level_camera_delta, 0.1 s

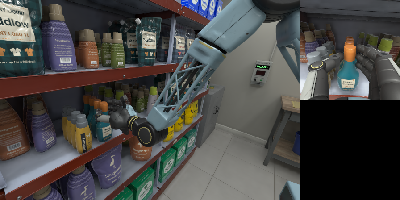R -188 280 589, -77 4 64, 64 0 77, 33, tips 0 -30 175, 30 26 178, 0 26 178, -30 30 178. Base. Camera 444, 2 35 94, 100 -6 0

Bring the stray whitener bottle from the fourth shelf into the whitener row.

R499500498500500500500t500500500i500501500m500500500r500500500 B500500500
